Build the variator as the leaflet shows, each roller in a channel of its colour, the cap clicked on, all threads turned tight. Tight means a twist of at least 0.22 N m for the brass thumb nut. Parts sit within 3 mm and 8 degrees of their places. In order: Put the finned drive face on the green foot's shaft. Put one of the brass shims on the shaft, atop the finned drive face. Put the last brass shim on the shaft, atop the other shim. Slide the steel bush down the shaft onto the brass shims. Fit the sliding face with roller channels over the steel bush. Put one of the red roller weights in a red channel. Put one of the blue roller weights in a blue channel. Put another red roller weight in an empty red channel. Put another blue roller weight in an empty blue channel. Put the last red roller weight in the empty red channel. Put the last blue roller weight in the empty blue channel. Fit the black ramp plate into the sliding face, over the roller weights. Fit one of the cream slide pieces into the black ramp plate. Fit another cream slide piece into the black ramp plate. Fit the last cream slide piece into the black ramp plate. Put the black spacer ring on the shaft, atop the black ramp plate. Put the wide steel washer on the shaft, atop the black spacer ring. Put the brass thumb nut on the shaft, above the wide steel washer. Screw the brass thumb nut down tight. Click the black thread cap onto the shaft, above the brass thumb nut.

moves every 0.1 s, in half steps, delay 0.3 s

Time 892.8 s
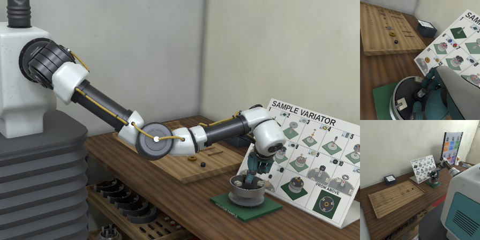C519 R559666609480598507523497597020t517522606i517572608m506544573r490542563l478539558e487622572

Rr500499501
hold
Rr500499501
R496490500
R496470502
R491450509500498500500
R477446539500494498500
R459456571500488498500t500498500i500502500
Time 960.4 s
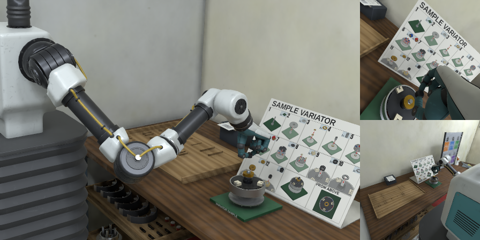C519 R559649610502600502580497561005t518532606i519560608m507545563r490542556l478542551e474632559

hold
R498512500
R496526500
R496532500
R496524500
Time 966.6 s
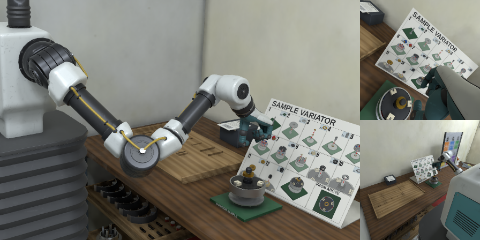C519 R560637609502600502580497561016t517525607i517569607m506544574r490540566l479539560e478627558

hold
hold
hold
hold
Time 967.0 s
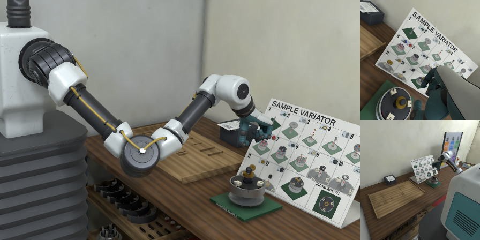C519 R560637609502600502580497561016t517525607i517569607m506544574r490540566l479539560e478627558

done
